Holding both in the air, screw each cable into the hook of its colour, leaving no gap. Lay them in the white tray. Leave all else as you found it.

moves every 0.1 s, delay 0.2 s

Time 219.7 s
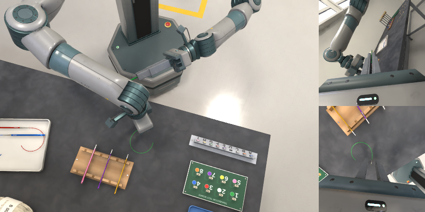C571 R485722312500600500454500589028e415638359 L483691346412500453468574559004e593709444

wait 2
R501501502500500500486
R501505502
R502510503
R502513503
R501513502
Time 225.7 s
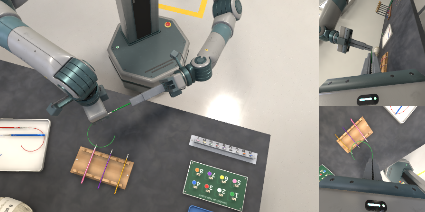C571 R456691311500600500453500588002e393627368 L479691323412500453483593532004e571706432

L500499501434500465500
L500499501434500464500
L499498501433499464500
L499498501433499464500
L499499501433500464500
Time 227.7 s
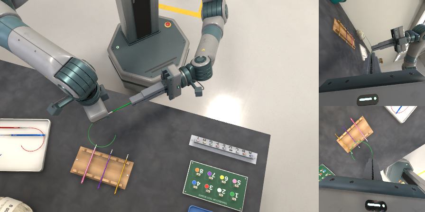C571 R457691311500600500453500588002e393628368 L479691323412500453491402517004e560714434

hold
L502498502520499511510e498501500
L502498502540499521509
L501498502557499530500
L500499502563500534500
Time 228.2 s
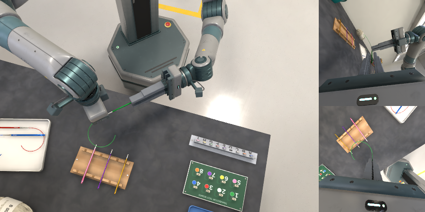C571 R457691311500600500453500588002e393628368 L479691323412500453496400509014e560714434

L500499502565500536500
L500498502566500536500
L500498502566500536500
L500498502567500536500e502496498
L501499502567500536500
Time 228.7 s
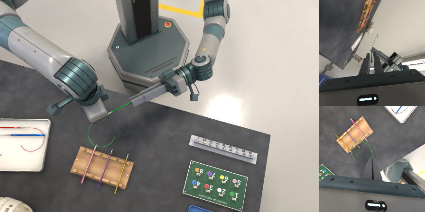C571 R457691311500600500453500588002e393628368 L479691323412500452537436432013e562713434

L501499502567500536500
L501499502566500536500
L500499502566500536500
L500498501566500536500
L500498502566500536500
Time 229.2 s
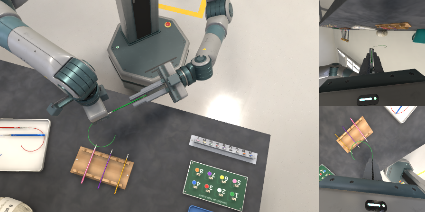C571 R457691311500600500453500588002e393627368 L479691323412500452545533417013e565712434

L501498501567500536500
L501499502567500536500
L501499502567500536500
L500499502566500536500e506493497
L500498502566500536500
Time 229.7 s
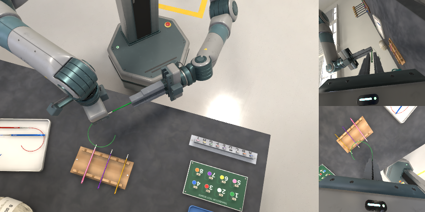C571 R457691311500600500453500588002e393627368 L479691323412500453510598482013e569709433

L501498501566500536500
L501499502567500536500
L501498501567500536500
L500499502566501536500
L501499502566500536500e510486494
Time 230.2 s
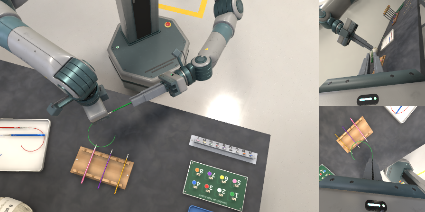C571 R457691311500600500453500588002e393627368 L479691323412500452465567565013e573706432

L501499502566501535500
L500498502567501535500
L501498502567500536500
L501499502563500534500e508484495
L501499501546500525500
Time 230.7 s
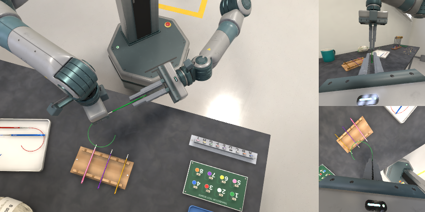C571 R457691311500600500453500588002e393628368 L479691323412500453455471584013e578700430

hold
L500499502511500506500
L500499502504500502487
hold
hold
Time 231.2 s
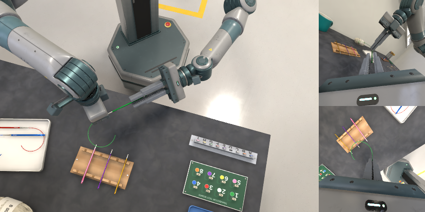C571 R457691311500600500453500588002e393627368 L479691323412500452469425558008e581695429

hold
L501499502496500498500
L500499502479500489500
L500499502460500478500
L500499501444500470500
L500499501437500466500
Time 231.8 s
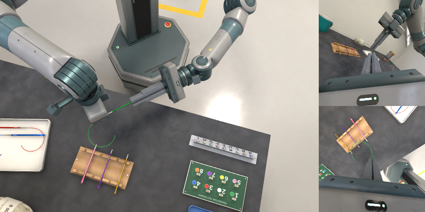C571 R457691311500600500453500588002e393627368 L479691323412500452467428562004e581696430

L501499501434500464500e483519504
L501499502433499464500
L501499502433499464500
L501499501433499464500
L501498501433499464500
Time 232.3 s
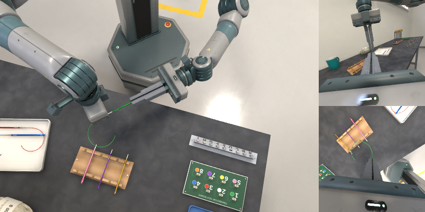C571 R457691311500600500453500588002e393628368 L479691323412500453454513588004e576702431

L501499501432500464500
L501499501432500464500
L500499501432500464500
L500499501432499464500
L501499502432499464500
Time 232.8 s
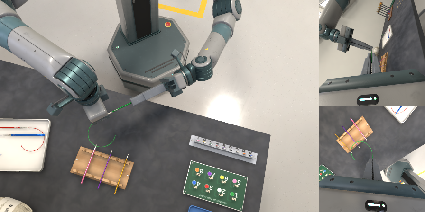C571 R457691311500600500453500588002e393628368 L479691323412500453482592534004e571707432

L501499502433499464500
L501498501433499464500
L501498501433500464500
L500499501432500464500
L500499501432500464500
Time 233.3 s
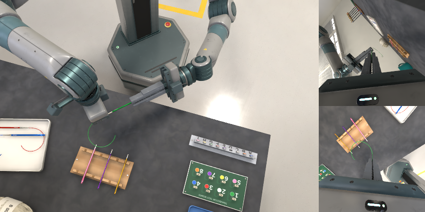C571 R457691311500600500453500588002e393628368 L479691323412500453528580447004e567711433

L500499502432499464500
L501498502432499464500e489504501
L501498502432499463500
L501498501432499463500
L500499501433500464500
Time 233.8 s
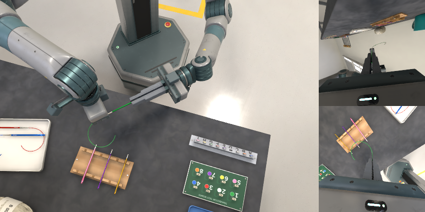C571 R457691311500600500453500588002e393628368 L479691323412500453547488412004e564713434

L501499501433500464500
L500499501433500464500
L500499502432499464500
L501498502435499465500
L501498501452499474500
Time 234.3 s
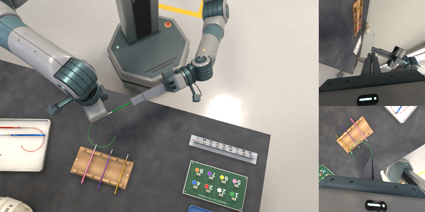C571 R457691311500600500453500588002e393627368 L479691323412500453519408465004e561713434

L501498501
hold
hold
hold
hold
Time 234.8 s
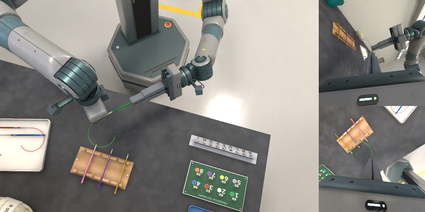C571 R457691311500600500453500588002e393627368 L479691323412500453488403523004e561714434

L501499501520500511510e496500499
L501499501540500522509
L500499502557500531500
L500499502564500534500
L500498502566500535500
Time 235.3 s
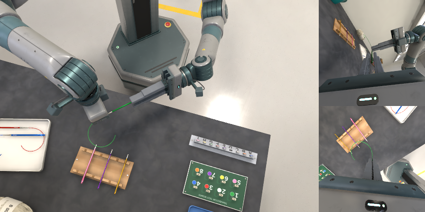C571 R457691311500600500453500588002e393628368 L479691323412500453496400508013e560714434

L500498502567500536500
L500498502567500536500e502497499
L500498502567500536500
L501498502567500536500
L501498502567500536500
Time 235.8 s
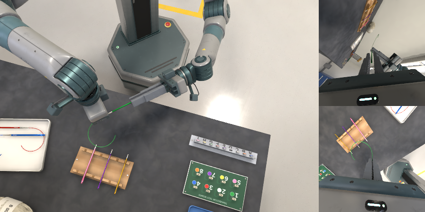C571 R457691311500600500453500588002e393628368 L479691323412500453537439430013e562713434

L501499501567499536500
L501499502567500537500
L500499502567500537500e504496498
L500499502567500537500
L500499502568500536500
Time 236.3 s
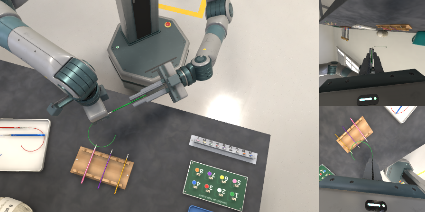C571 R457691311500600500453500588002e393628368 L479691323412500453544538418013e565712434

L501498501568500536500e506493497
L501498502567500536500
L501499502567500536500
L500499502567500536500
L500498502567500536500
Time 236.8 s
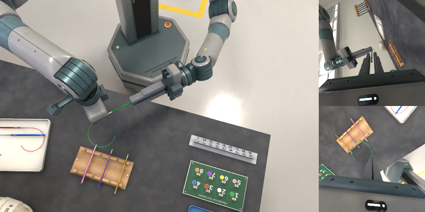C571 R457691311500600500453500588002e393628368 L479691323412500453506599488013e568710433

L501499502567500536500
L501499502567500536500
L501498501567500536500
L500498502567500536500
L501498501567500536500e509486495
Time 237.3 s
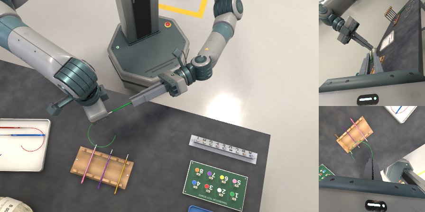C571 R457691311500600500453500588002e393628368 L479691323412500452463562569013e573706432

L501499502567500537500
L500498502567501537500
L501499502564501535500
L501499501547501525500
L501499501527500514500
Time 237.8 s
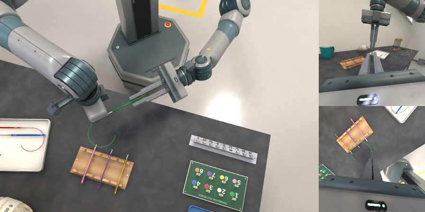C571 R457691311500600500453500588002e393628368 L479691323412500452456464582013e578700431

hold
L500498502504500502487
hold
hold
hold
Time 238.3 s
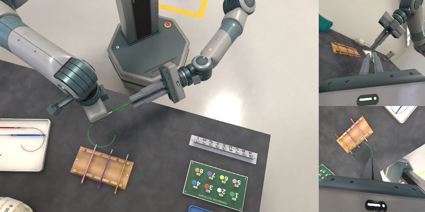C571 R457691311500600500453500588002e393628368 L479691323412500453468426559003e581696430

L500499502496500498500
L500499502479500489500
L500499502460500478500
L500499502445500470500
L501499502437500466500e483518504
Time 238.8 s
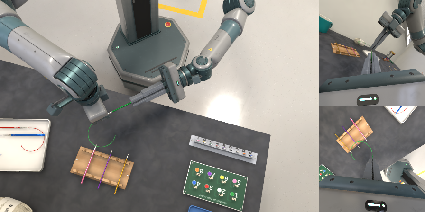C571 R457691311500600500453500588002e393628368 L479691323412500453467430563004e580697430

L501499501434500465500
L501499501433500464500
L501499501433499464500
L501499501432499464500
L501499501432499464500
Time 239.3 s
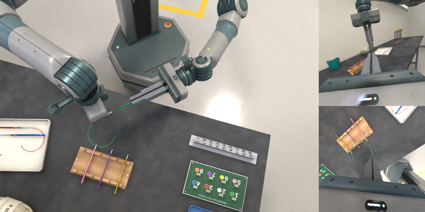C571 R457691311500600500453500588002e393627368 L479691323412500453454515587004e575703431

L501499501432500464500
L500499501432499464500
L500499501433499464500
L500498502433499464500
L501498502433499464500
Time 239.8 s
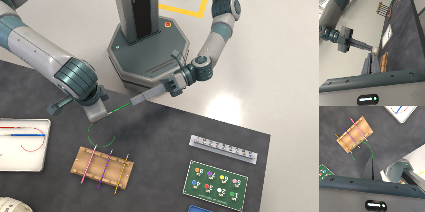C571 R457691311500600500453500588002e393627368 L479691323412500453483593533004e570708433

L501498501432500464500
L501499501432500464500e485507501
L500499501432500464500
L500499501432499464500
L500498501432499464500
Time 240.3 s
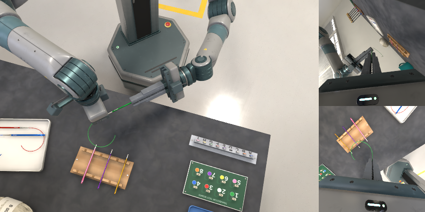C571 R457691311500600500453500588002e393627368 L479691323412500453529579446004e566710433

L501498502432499464500
L501498502432499464500
L501499502433499464500
L501499501433500463500
L501499501433500463500
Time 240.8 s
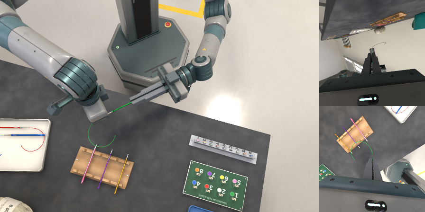C571 R457691311500600500453500588002e393627368 L479691323412500453547486413004e563713434

L501499501432500463500
L500499501432499464500
L500499501432499464500e491503500
L501498501436499466500
L501498501453499474500
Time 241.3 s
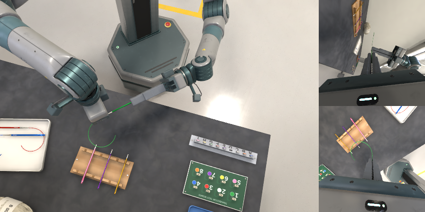C571 R457691311500600500453500588002e393628368 L479691323412500453518408466004e561714434

hold
L501499501488499494500
hold
hold
hold
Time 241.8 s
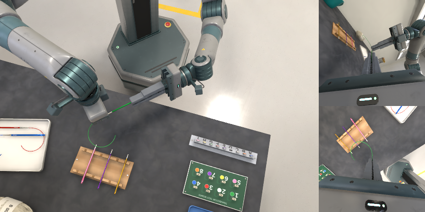C571 R457691311500600500453500588002e393628368 L479691323412500453487404524004e560714434

hold
L501498502520500511510
L501498502541500522509
L501498502557500530500
L500498502564500534500e500497498
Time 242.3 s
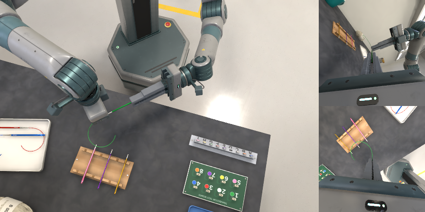C571 R457691311500600500453500588002e393628368 L479691323412500453492402516014e560714435

L500498502566500536500
L499498502567500536500
L500499502567500536500
L500499501567500536500
L501499501567500537500
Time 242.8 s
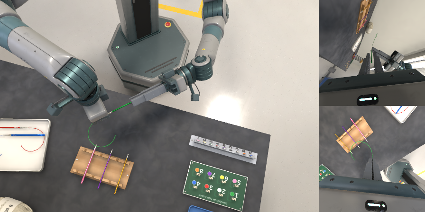C571 R457691311500600500453500588002e393627368 L479691323412500453534430437013e561714434

L500498502567500537500
L501498502568500537500
L501498502568500536500e504496498
L501499502568500536500
L500499502567500536500
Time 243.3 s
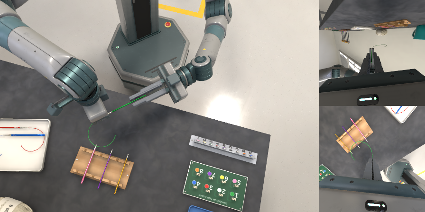C571 R457691311500600500453500588002e393627368 L479691323412500453545527415013e564712434

L500499502567500536500
L500498502567500536500
L501498501567500536500
L501498501568500537500
L501499502568500537500
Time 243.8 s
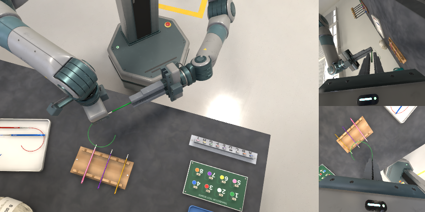C571 R457691311500600500453500588002e393628368 L479691323412500453512597478013e567711433

L500499502568500536500
L500499502567500536500e508490496
L501499502567500536500
L501498502567500536500
L501498502567500536500
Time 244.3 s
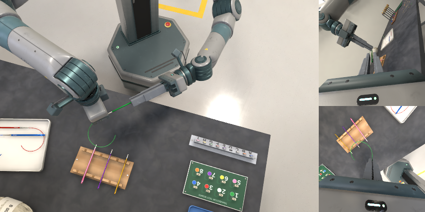C571 R457691311500600500453500588002e393628368 L479691323412500453466570563013e571707432

L500498502568500536500
L501499501568500536500e509486495
L501499501567500537500
L501499502564500535500
L501499502547500526500
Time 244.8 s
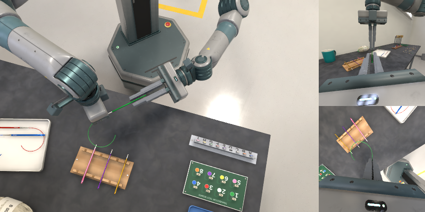C571 R457691311500600500453500588002e393627368 L479691323412500452454474585013e577702431

hold
hold
L500498502504501502487
hold
L500499501500500500500
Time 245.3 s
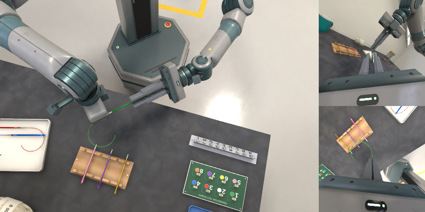C571 R457691311500600500453500588002e393628368 L479691323412500452468426559011e580698430

hold
L500499502496500498500
L500498502479500489500
L500498502460500478500
L500498501445500470500
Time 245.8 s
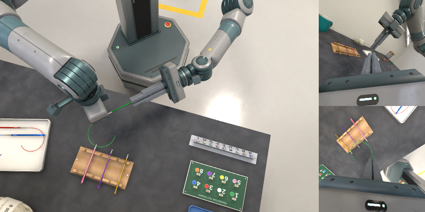C571 R457691311500600500453500588002e393628368 L479691323412500453468427560004e579698430

L500499501437500466500
L500499501434500465500
L500499501433499464500
L500499501432499464500
L500499502432499464500
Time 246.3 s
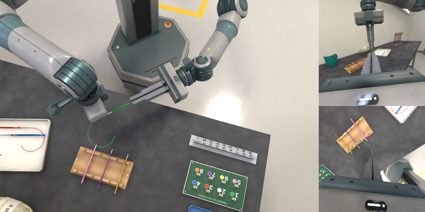C571 R457691311500600500453500588002e393628368 L479691323412500453453504588004e576702431

L500499501432500464500e482513503
L500499501433499464500
L500499501433499464500
L500499501433499464500
L501499501432500464500
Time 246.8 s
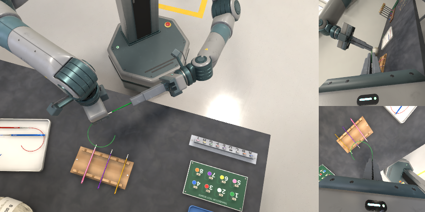C571 R457691311500600500453500588002e393628368 L479691323412500453478588541004e571708433

L500499501432500464500
L500498501432500464500
L500499501432499464500
L500498501432499464500
L500498501432499464500
